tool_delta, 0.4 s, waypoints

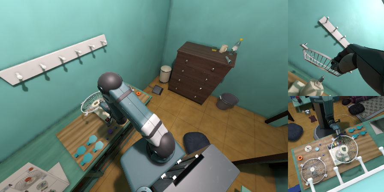R -351 656 448, -64 58 51, -45 -82 37, 0, tips 14 40 124, 21 52 125, 4 54 125. Base. Camera 1666, 0 77 64, 100 0 0

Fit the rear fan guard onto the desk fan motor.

R476498500499496503500t505513495i499490496m501494497 B500500500
